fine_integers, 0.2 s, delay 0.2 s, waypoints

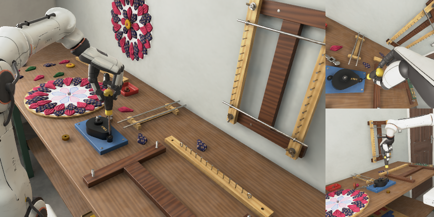R 473 256 1024, -2 -8 -100, 92 -40 1, 12, tips 23 42 177, 27 88 178, 9 64 89, -14 61 79, -31 59 73. Base. Camera 7 -564 1524, 57 65 -50, 77 -64 5
47272,25635,102411,25796,16946,-1001,1240,2333,4228,17663,2710,8823,17834,895,6373,8936,-1436,6111,7921,-3109,5908,7259,0,0,0

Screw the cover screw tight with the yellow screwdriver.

47097,25724,102050,28583,11819,-1348,0,3397,8030,16161,2768,5420,16383,893,6295,8993,-1404,6028,8001,-3032,5881,7326,3,29,-1
